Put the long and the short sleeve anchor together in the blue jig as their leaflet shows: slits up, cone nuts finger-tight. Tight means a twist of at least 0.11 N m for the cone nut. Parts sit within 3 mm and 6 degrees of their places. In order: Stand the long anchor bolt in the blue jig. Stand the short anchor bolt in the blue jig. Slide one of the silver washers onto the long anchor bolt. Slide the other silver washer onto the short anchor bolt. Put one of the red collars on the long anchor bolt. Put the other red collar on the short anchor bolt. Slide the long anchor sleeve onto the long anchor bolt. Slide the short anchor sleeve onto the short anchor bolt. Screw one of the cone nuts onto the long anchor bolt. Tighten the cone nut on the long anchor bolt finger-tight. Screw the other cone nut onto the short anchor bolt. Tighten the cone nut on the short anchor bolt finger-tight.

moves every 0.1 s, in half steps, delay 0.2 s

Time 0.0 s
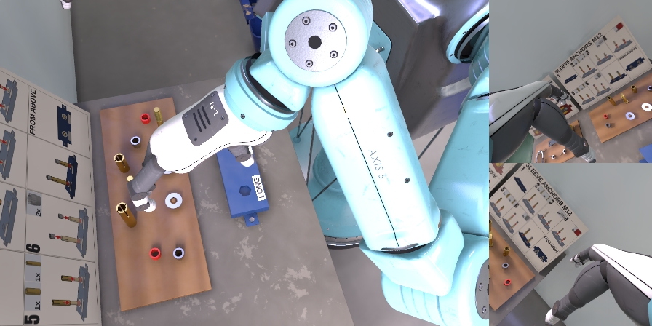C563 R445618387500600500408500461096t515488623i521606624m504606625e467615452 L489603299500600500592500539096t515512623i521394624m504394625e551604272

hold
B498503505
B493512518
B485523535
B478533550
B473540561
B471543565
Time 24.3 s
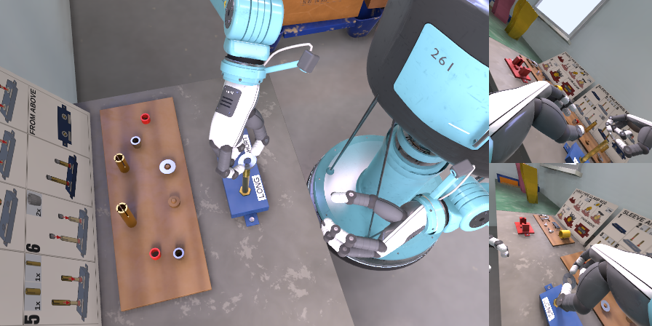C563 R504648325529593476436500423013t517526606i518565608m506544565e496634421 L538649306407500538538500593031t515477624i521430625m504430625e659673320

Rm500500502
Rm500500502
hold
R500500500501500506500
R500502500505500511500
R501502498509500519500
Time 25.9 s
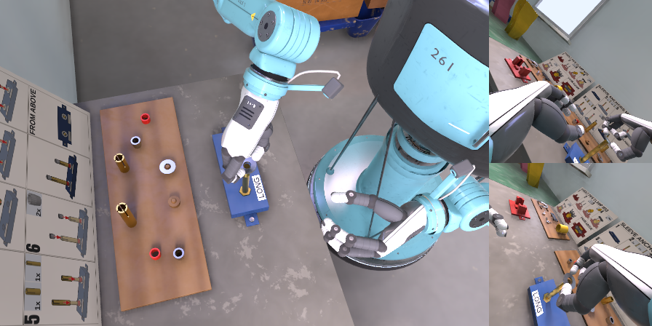C563 R504651325503599488437493422014t517526606i517565608m506544568e496634414 L538649306407500538538500593031t515477624i521430625m504430625e659673320

R497524500493500483500
R496534502489500477500
R497540500487500474500
R497542500487500474500
R497542500488500479500
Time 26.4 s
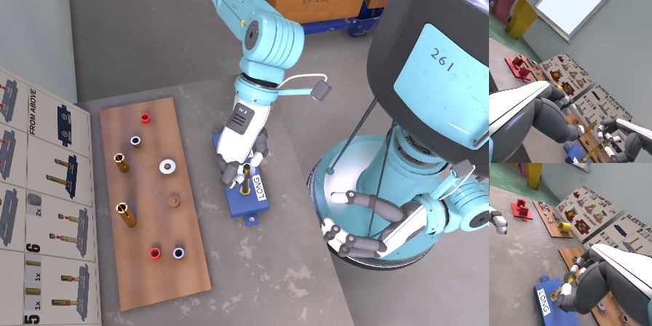C563 R504658324517597482437497423014t517526606i518565608m506544568e498637421 L538649306407500538538500593031t515477624i521430625m504430625e659673320

R499552502494500488500
R499558502e513514517
R501552498
R500540500
R500522500
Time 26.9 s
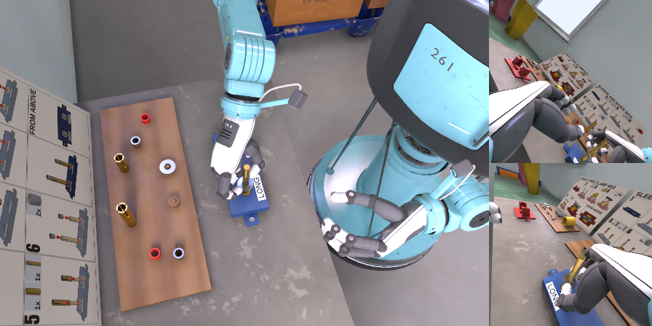C563 R504671324529593476437500423014t517526606i518565608m506544568e502642427 L538649306407500538538500593031t515477624i521430625m504430625e659673320

hold
hold
hold
Ri500499500
Ri500499500
Rt500499500i500501500
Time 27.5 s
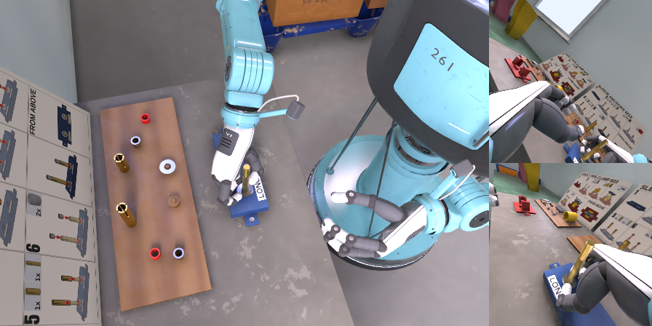C563 R504675324529593476436500423014t517526606i518565608m506544568e502643427 L538649306407500538538500593031t515477624i521430625m504430625e659673320

Rt500498500i500502500
Rt500497501i500503500
Rt499495500i499506500m500500501
Ri499507500m500500503
Rm500499505
